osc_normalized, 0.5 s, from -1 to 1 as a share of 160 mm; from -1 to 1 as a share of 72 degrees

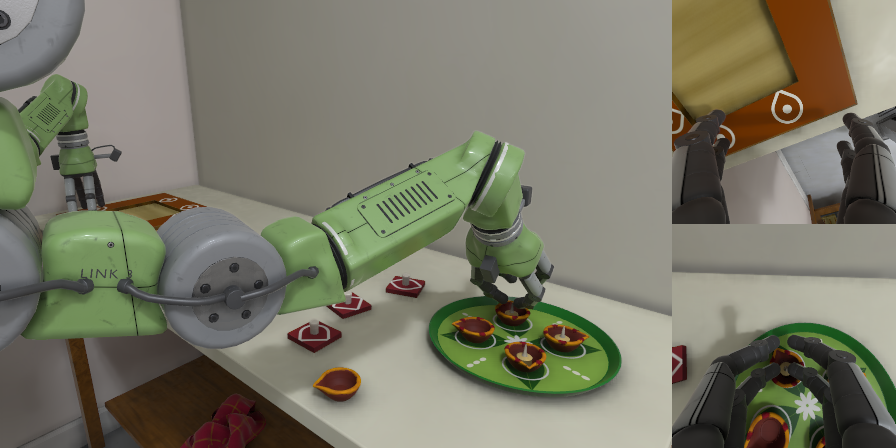R 620 -397 54, 62 -6 -79, -9 -100 0, 8, tips 18 -12 147, 18 12 147, -18 12 147, -18 -12 147. L 482 509 67, 4 1 -100, -58 -81 -3, 126, tips 18 74 147, 18 -74 147, -18 -74 147, -18 74 147. Base. Camera -45 -538 360, 78 54 -31, 56 -83 -1

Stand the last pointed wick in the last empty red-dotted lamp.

[0.030, 0.571, 0.215, -0.002, 0.001, 0.101, 0.87, 0.000, 0.000, 0.000, 0.000, 0.000, 0.000, 0.000, 0.000, 0.000, 0.000, 0.000, 0.000, 0.000, 0.000, 0.000, 0.000, 0.000, 0.000, -1.00, 0.000, 0.000, 0.000, 0.000, 0.000, 0.000, 0.000, 0.000, 0.000, 0.000, 0.000, 0.000, 0.000, 0.000, 0.000]
